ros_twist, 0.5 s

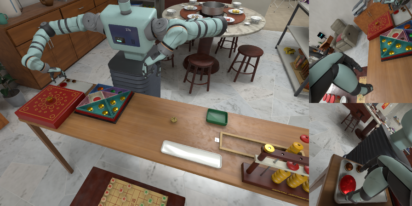R 358 -398 58, 0 0 -100, -87 50 0, 39, tips 12 4 104, 13 74 106, 5 37 62. L 457 293 302, 0 0 -100, -61 80 0, 23, tips 13 -14 104, 12 -65 105, 5 -36 62. Base. Camera 1030 500 727, -68 -23 -70, -32 95 -1

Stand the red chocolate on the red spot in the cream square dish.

right_twist: {linear: {x: -0.002, y: 0.005, z: -0.064}, angular: {x: 0.00, y: 0.00, z: 0.00}}
right_gripper: {position: 0.037}
right_thumb: {thumb_x: 0.000, thumb_y: 0.006, thumb_z: 0.000}
right_index: {index_x: 0.000, index_y: -0.004, index_z: 0.000}
right_middle: {middle_x: 0.000, middle_y: 0.000, middle_z: 0.000}
left_twist: {linear: {x: 0.000, y: 0.000, z: 0.000}, angular: {x: 0.00, y: 0.00, z: 0.00}}
left_gripper: {position: 0.023}
left_thumb: {thumb_x: 0.000, thumb_y: 0.000, thumb_z: 0.000}
left_index: {index_x: 0.000, index_y: 0.000, index_z: 0.000}
left_middle: {middle_x: 0.000, middle_y: 0.000, middle_z: 0.000}
cmd_vel: {linear: {x: 0.000, y: 0.000}, angular: {z: 0.000}}
